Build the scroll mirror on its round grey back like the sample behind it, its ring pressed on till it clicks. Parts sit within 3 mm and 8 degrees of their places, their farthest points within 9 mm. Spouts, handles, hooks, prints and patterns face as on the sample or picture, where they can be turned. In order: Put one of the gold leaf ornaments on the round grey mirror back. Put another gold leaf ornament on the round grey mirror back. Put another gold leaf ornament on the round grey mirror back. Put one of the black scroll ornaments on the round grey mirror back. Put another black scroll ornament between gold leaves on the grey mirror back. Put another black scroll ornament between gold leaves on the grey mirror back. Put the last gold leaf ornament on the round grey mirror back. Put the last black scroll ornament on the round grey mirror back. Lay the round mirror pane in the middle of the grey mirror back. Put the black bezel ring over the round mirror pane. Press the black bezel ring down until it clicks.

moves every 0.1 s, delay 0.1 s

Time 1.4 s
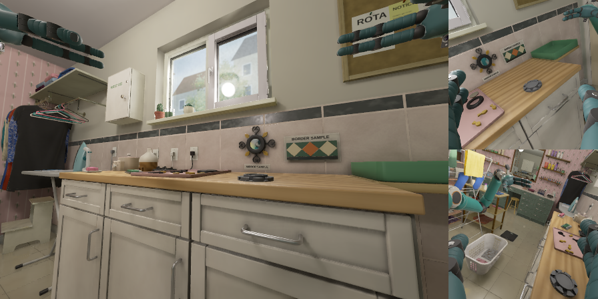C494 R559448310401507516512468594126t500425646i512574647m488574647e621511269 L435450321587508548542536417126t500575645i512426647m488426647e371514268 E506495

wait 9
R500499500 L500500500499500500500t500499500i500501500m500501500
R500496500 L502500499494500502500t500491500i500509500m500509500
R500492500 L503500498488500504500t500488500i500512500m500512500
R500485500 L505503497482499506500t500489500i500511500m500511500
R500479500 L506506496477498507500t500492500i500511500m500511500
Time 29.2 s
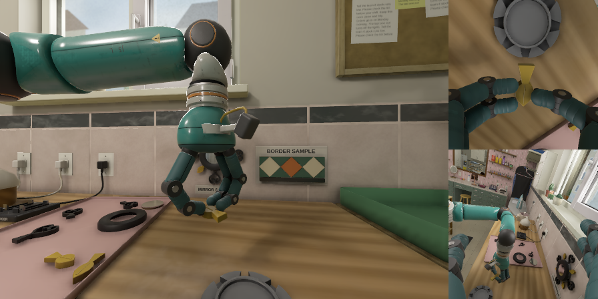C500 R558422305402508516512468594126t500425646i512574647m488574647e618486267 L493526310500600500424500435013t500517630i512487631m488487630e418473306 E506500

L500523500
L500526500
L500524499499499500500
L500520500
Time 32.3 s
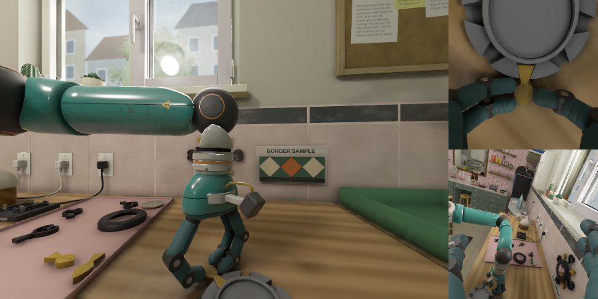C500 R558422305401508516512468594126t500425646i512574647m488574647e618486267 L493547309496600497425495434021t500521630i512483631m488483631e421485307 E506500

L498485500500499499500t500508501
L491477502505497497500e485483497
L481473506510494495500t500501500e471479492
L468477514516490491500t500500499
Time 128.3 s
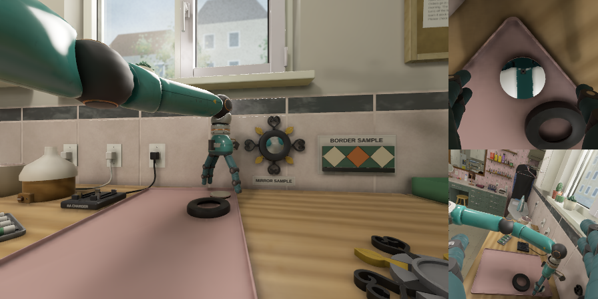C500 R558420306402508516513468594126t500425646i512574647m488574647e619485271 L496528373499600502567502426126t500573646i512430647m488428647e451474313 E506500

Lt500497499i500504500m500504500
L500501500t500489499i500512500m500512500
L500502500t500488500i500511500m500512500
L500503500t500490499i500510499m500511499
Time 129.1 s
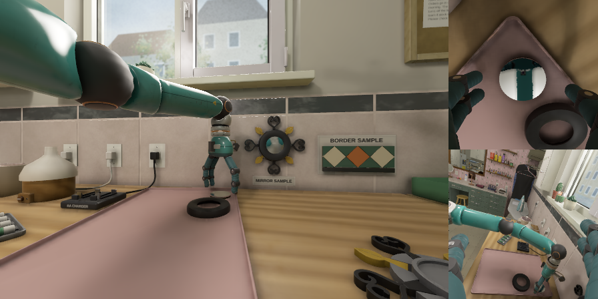C500 R558420306402508516513468594126t500425646i512574647m488574647e619485271 L496529373499600502567502426091t500557646i512449647m488449647e451475313 E506500

L500502500t500493500i500505500m500505500
L500503500501501500500t500492500i500503500m500504500
L500503501t500502500m500502500
L500502501t500499500i500505500m500505500
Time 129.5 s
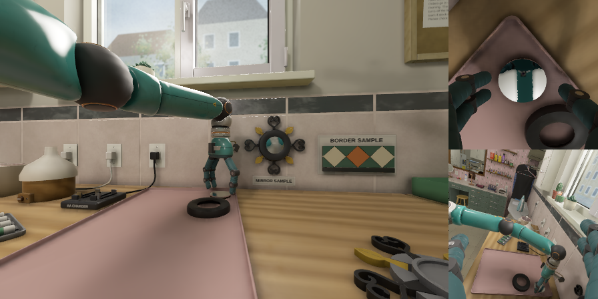C500 R558420306402508516513468594126t500425646i512574647m488574647e619485271 L496530373499600503566503425076t500549646i512456647m488455647e450475313 E506500

L501502500t500496500i500501500m500501500
hold
L500501500i500501500m500502500
Lt500498500i500499500m500499500
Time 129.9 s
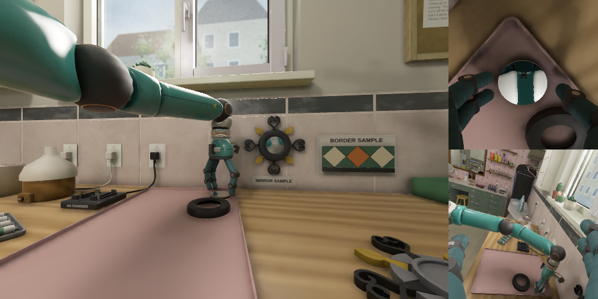C500 R558420306402508516513468594126t500425646i512574647m488574647e619485271 L496531373499600503566503425071t500545646i512458647m488458647e450476313 E506500

hold
Lm500499500
Li500499500
hold
L500502500499500501500
L499504500
L500505500
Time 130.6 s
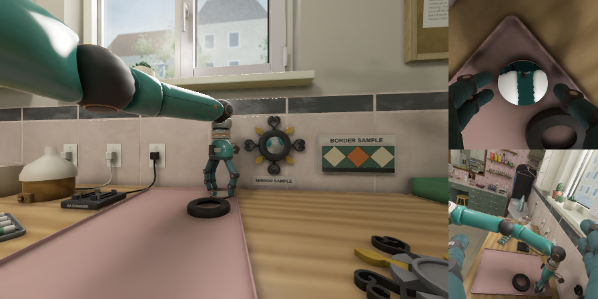C500 R558420306402508516513468594126t500425646i512574647m488574647e619485271 L496532373498600502566503425071t500545646i512457647m488457647e452476313 E506500

L500506500
L500506500
L500505500
hold
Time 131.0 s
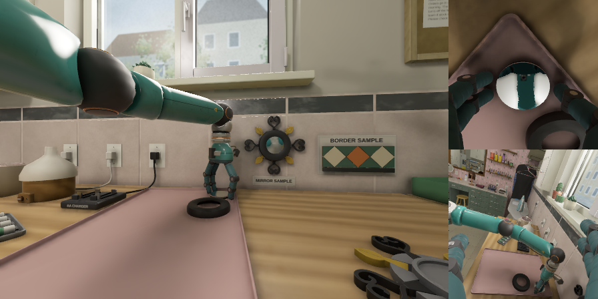C500 R558420306402508516513468594126t500425646i512574647m488574647e619485271 L496533373498600502566503425071t500545646i512457647m488457647e452477313 E506500

L500500500
hold
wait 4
L500500500501499500500t500495500i500505500m500505500
L500501500
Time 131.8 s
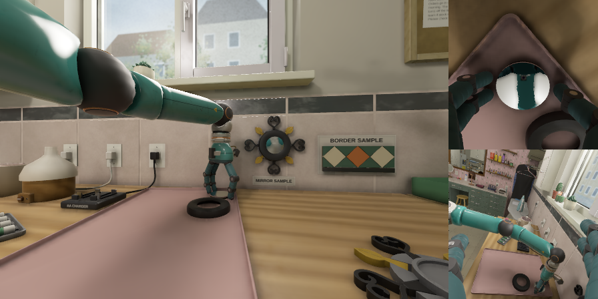C500 R558420306402508516513468594126t500425646i512574647m488574647e619485271 L496533373498600502566503425071t500544646i512457647m488457647e451477313 E506500

L500501500t500495500i500505500m500505500
Lt500495500i500505500m500505500
Lt500495500i500505500m500505500
Lt500495500i500505500m500505500
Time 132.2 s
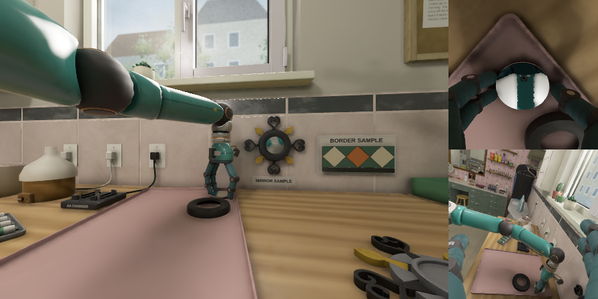C500 R558420306402508516513468594126t500425646i512574647m488574647e619485271 L496533373498600503567503426060t500540646i512463647m488463647e451477313 E506500

Lt500500499i500501500m500501500
Lt500496499i500502499m500502499
Lt500492499i500504499m500504499
Lt500491499i500505499m500505499
Lt500491499i500506499m500506499
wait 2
L500500500
L500499500
L500497501
L500495501
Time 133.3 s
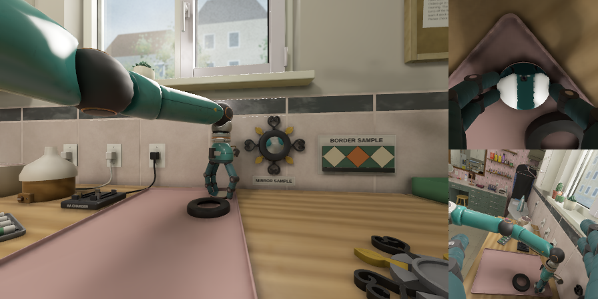C500 R558420306402508516513468594126t500425646i512574647m488574647e619485271 L496533373498600503567503426057t500538645i512465646m488465646e451477313 E506500

L500494500
L500494499
L500492500t500494500i500506500m500506500
L500492500t500493500
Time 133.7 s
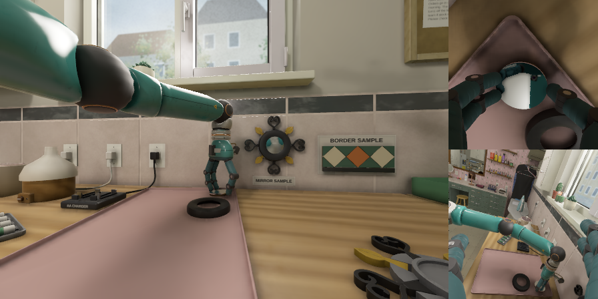C500 R558420306402508516513468594126t500425646i512574647m488574647e619485271 L496530373498600503567504426052t500535645i512467646m488467646e451475313 E506500

L500495500
Lt500492499i500507499m500507499
hold
hold
L502495498
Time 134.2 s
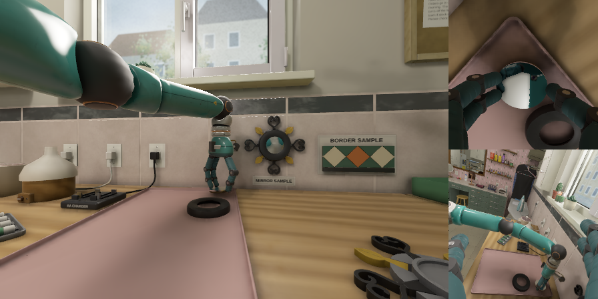C500 R558420306402508516513468594126t500425646i512574647m488574647e619485271 L496529373498600503567504426051t500535646i512467647m488467647e451474313 E506500

L505490495
L510489488501500499500
L515492480503500499500
L520494473505500498500
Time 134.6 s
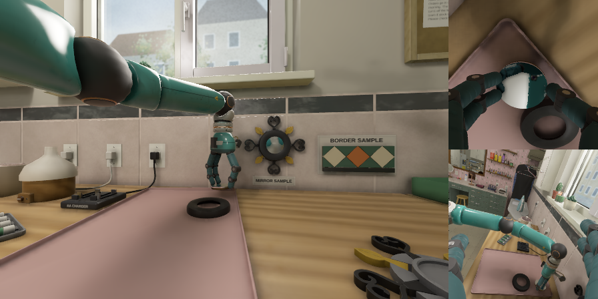C500 R558420306402508516513468594126t500425646i512574647m488574647e619485271 L499525369499600504567504426051t500535646i512467647m488467647e447473313 E506500

L524495468506500497500
L526496465507500495500
L527497463508500494500
L528498462506500494500
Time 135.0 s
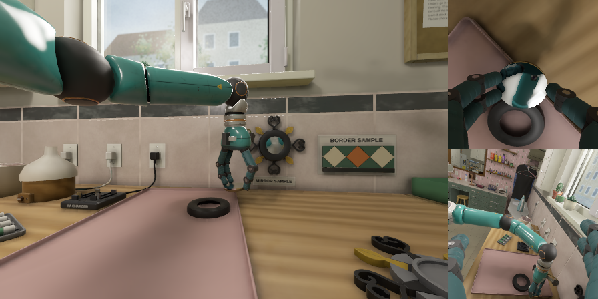C500 R558420306402508516513468594126t500425646i512574647m488574647e619485271 L510523355504599515567508426051t500535646i512467647m488467647e440473314 E506500

L528499463504501495500
L529500463501501496500
L529499463
L529499463499500499500
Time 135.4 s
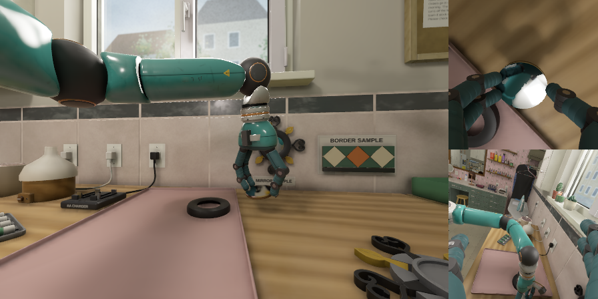C500 R558420306402508516512468594126t500425646i512574647m488574647e619485271 L525523336511597520567507426051t500535646i512467647m488467647e444473313 E506500

L529500463498500499500
L529500463
L529499464498501499500
L529500464496501502500
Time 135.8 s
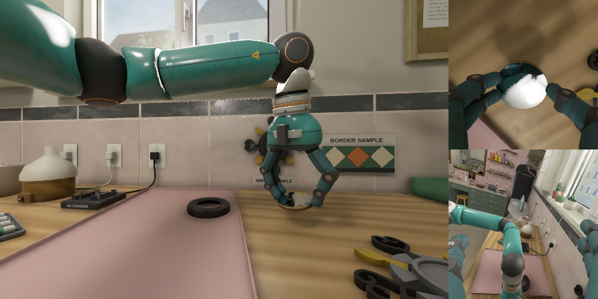C500 R558420306402508516512468594126t500425646i512574647m488574647e619485271 L536523322512598518567505426051t500535646i512467647m488467647e455473312 E506500

L529500464495500505500
L530500464495500507500
L528501465495500508500
L525501469496500508500
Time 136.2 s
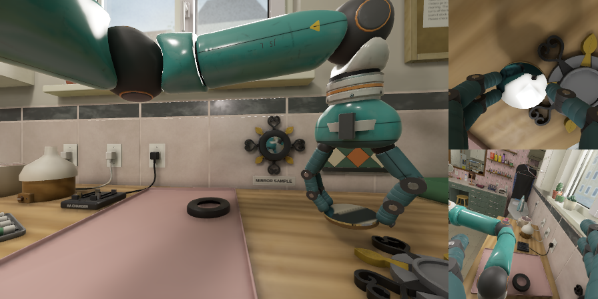C500 R558420306402508516512468594126t500425646i512574647m488574647e619485271 L550523304503599510567506426051t500535646i512467647m488467647e474471306 E506500

L522501473498500507500
L519502477499500505500
L515503481499499504500
L511503485
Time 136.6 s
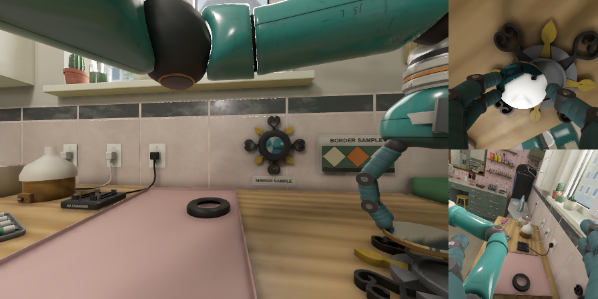C500 R558420306402508516512468594126t500425646i512574647m488574647e619485271 L557524295495599509566510426051t500535646i512467647m488467647e487470298 E506500

L508504489
L505503495
hold
L500500500
